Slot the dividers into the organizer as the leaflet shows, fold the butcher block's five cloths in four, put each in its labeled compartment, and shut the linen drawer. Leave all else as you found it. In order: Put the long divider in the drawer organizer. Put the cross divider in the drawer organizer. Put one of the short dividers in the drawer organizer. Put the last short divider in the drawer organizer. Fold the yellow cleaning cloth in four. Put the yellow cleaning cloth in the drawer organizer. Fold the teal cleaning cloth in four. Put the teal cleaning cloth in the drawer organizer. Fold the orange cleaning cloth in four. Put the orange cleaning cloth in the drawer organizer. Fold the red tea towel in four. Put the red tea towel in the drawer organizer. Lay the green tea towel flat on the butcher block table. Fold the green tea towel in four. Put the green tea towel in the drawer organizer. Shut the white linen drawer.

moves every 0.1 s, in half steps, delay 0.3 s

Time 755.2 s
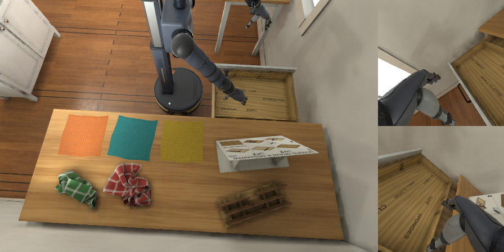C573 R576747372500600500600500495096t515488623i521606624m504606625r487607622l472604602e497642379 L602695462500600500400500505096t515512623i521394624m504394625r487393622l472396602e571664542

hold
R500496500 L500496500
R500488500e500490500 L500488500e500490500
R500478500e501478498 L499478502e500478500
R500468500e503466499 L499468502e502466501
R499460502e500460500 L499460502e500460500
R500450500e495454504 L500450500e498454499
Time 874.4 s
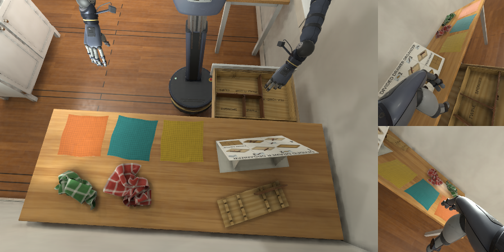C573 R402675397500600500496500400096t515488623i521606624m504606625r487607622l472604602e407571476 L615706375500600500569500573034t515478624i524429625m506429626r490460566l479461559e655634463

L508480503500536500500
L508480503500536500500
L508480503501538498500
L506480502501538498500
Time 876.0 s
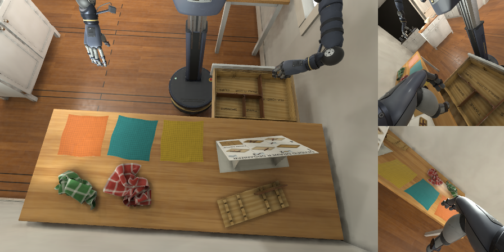C573 R402675397500600500496500400096t515488623i521606624m504606625r487607622l472604602e408571476 L622688378500600500595500468034t515478624i524429625m506429626r490460566l479461559e648629443

L508480503503536499500e485484473
L506482502501532498500e487484479
L505484503498528499500e491486484
L505488503500524500500e492490487
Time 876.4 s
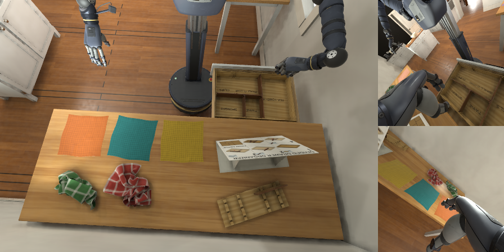C573 R402675397500600500496500400096t515488623i521606624m504606625r487607622l472604602e408571476 L623685378499600500584500446034t515478624i524429625m506429626r490460566l479461559e647628439

L503490502500518500500e494494491
L502494501501512498500e496498492
L502494501501510498500
L502496501500508500500
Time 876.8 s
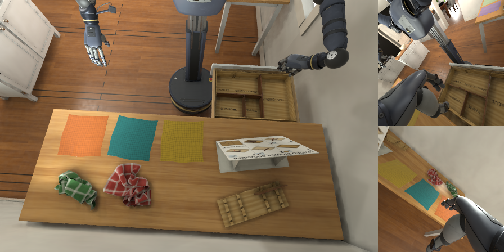C573 R402675397500600500496500400096t515488623i521606624m504606625r487607622l472604602e407571476 L625681379500600500572500431034t515478624i524429625m506429626r490460566l479461559e644625436

hold
L500498500500502500500
hold
hold
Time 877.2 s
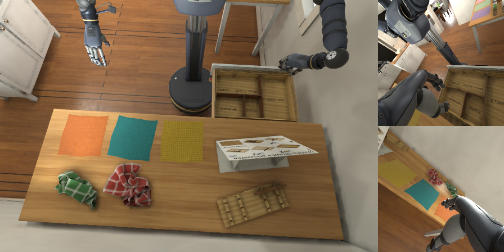C573 R402675397500600500496500400096t515488623i521606624m504606625r487607622l472604602e407570476 L625680379500600500567500426034t515478624i524429625m506429626r490460566l479461559e644625435

hold
Li500498500
Lt500507502i500491502m500495501r500500503l500500501
Lt500519502i499482502m500484502r499499523l501502513
Lt500528500i498472500m499478502r497476549l499492536
Lt500527497i498475497m498476500r496445551l494461547
Lm498479497r498434530l491440531
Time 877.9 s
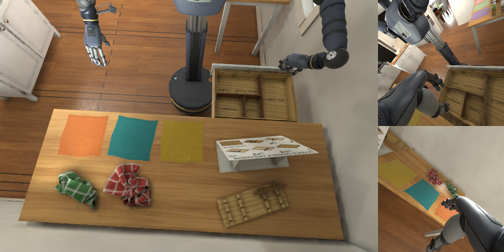C573 R402675397500600500496500400096t515488623i521606624m504606625r487607622l472604602e407570476 L625680379500600500567500426042t515482626i524423627m506426626r490461568l479462560e644625434

Li499494498r500460507l494444507
Lr501481498l498471495
Lm500498500l501490496
Ll501496497 B501500500
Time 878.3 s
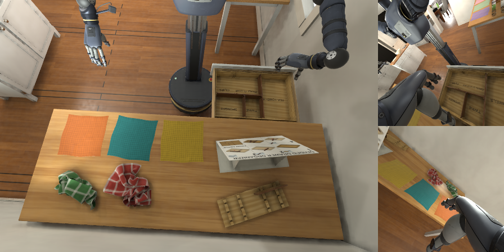C573 R402675397500600500496500400096t515488623i521606624m504606625r487607622l472604602e407570476 L625680379500600500567500426096t515512623i522395624m504395625r487399623l471408608e644625434

Lr500498500 B506500500
B513500500
B521500500
B529500500
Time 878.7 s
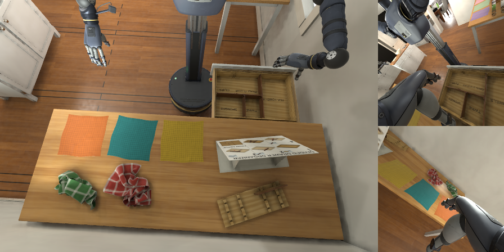C573 R402675397500600500496500400096t515488623i521606624m504606625r487607622l472604602e407570476 L625680379500600500567500426096t515512623i521394624m504393625r488394622l472398604e644625434

B536500500
B542500499
B548500499
B554500499
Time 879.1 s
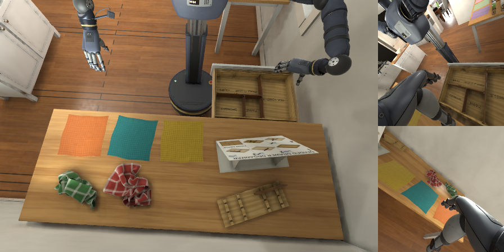C573 R401675387500600500496500400096t515488623i521606624m504606625r487607622l472604602e407570468 L625680369500600500567500426096t515512623i521394624m504393625r487393622l473399604e643625426

B559500500
B563500500
L501502496 B567500500
B569500499
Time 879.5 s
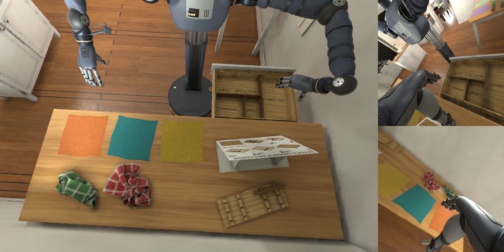C573 R400675363500600500496500400096t515488623i521606624m504606625r487607622l472604602e406570441 L623680344500600500567500426096t515512623i521394624m504393625r488393622l473399604e642625399

B571500499
B573500499
B574500499
B573500499
